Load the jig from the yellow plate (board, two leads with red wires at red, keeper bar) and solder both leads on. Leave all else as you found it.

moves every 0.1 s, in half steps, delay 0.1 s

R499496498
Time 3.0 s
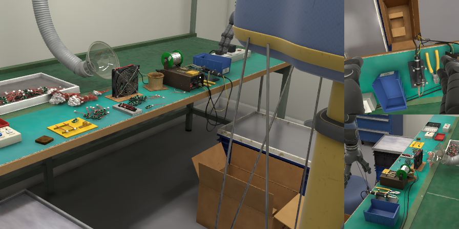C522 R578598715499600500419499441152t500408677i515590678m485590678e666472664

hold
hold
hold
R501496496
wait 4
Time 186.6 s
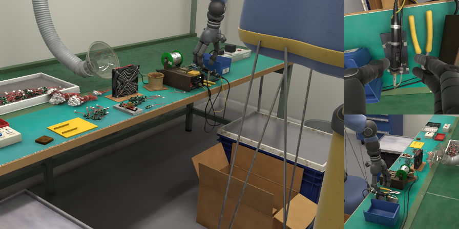C522 R544620721488598514422500437047t500464677i515534678m485534678e640475675

R505522503
R502528498
R499528496
R500520498
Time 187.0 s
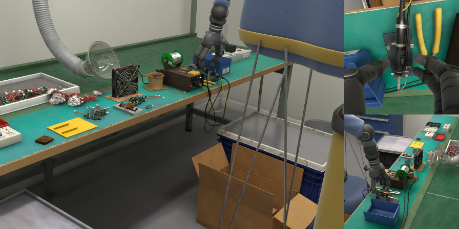C522 R546625723486598516422499437047t500464676i515534678m485534678e641478675

R500512498e486506500
Re484502503
R500500498m500500499
hold
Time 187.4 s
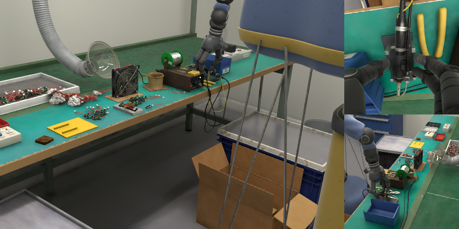C522 R546628723486598516422499437047t500464676i515534678m485534678e639479675

Rt500503500i500496500m500495499
Rt500504500i500495500m500496500
Rt500504500m500496500
Rt500504500i500495500m500496500
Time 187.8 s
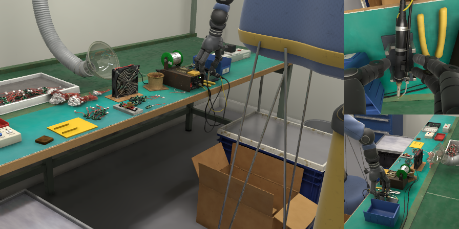C522 R546629723486598516422499437044t500465676i515532678m485533678e639479675

Rt500504500i500495500m500496500
Rt500504500i500495500m500496500
Rt500504500i500495500m500496500
Rt500504500i500495500m500496500
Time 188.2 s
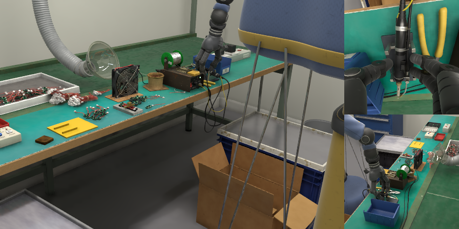C522 R546628723486598516422499437033t500471676i515525678m485528678e639479675

Rt500504500i500495500m500496500
Rt500504500i500495500m500496500
Rt500499500i500499500m500501500
Rt500508497i500494498m500494498
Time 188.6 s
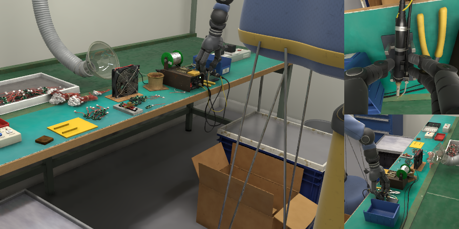C522 R546628723486598516422499437025t500475677i515521678m485524678e639479675

Rt500518493i500487495m500487496
Rt500525490i500482493m500482494
Rt500518493i500485494m500486495
Rt500515494i500487495m500488496
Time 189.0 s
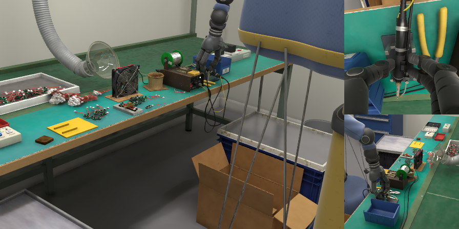C522 R546629723486598516422499437022t500477676i515520678m485523677e639479675

hold
hold
hold
hold
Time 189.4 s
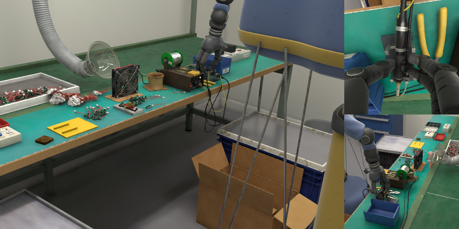C522 R546629723486598516422499437022t500477676i515520678m485523677e639479675

R499490496
R499482496
R501470496
R503464491500498498500
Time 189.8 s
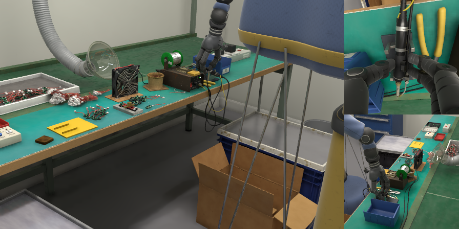C522 R546628723486598516422499437022t500477676i515520678m485523677e640479675

R504458477497494496500t500516494i500486495m500487496
R508456460497488496500t500518493i500484494m500485495
R513458439495484495500t500521491i500482493m500483494
R517466418493478491500t500522491m500482494
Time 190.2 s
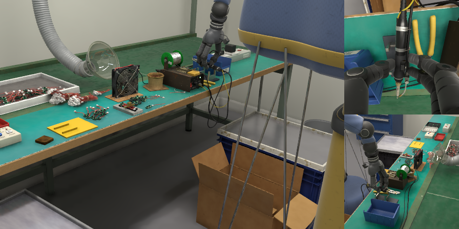C522 R546619719487598514425500434022t500477676i515520678m485523677e644475675

R519468404492474489500e512480498
R520472398490472489500i500481492e506480501
R514474395490470487500
R508478397490470487500
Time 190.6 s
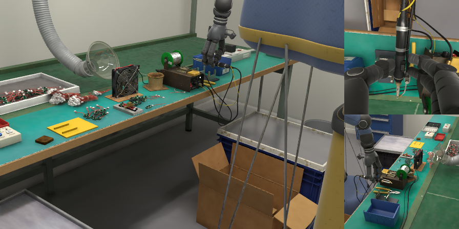C522 R550613700491599508438501421021t500477676i515520678m485523677e648469674

R489476407492470487500
R476484411492468487500e441490509
R456486416494466487500e417490511
R445488420496464486500e402490509
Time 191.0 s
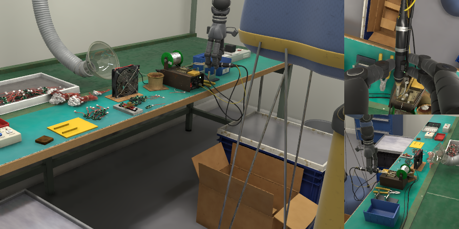C522 R550610682498600502455501411021t500477676i515520678m485523677e643467675

R439490425496464486500
R439490425496464486500
R439492425496466488500
R435492425498466488500e386496494
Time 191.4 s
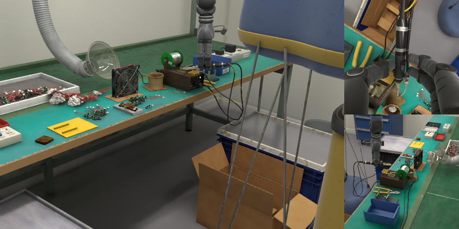C522 R538608664508600500483501401021t500477676i515520678m485523677e622465676

R430492432500466486500e371492488
R421492438500466486500e361496480
R412494441501468484500e351500469
R405496448505468483500e343502458
